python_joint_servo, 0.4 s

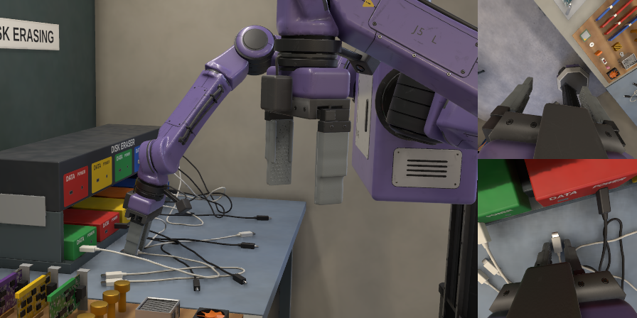R joints 111 9 31 83 -61 -42 83, 592 -130 879, 27 -5 -96, -17 -98 0, 28. L joints 103 118 106 121 -9 -160 104, 257 523 1161, 0 0 -100, 48 -88 0, 94. Torso joints 815. Base. Camera 281 1201 1292, 7 -99 -16, -100 -7 2
right.servo_j([1.936, 0.161, 0.541, 1.457, -1.072, -0.735, 1.447])
right.gripper.move(0.028)
left.servo_j([1.804, 2.062, 1.853, 2.110, -0.165, -2.801, 1.816])
left.gripper.move(0.094)
torso.move(0.815)
base.move(0.000, 0.000, 0.000)

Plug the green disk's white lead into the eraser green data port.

right.servo_j([1.923, 0.161, 0.545, 1.447, -1.082, -0.734, 1.450])
right.gripper.move(0.000)
left.servo_j([1.809, 2.062, 1.847, 2.111, -0.169, -2.799, 1.815])
torso.move(0.816)
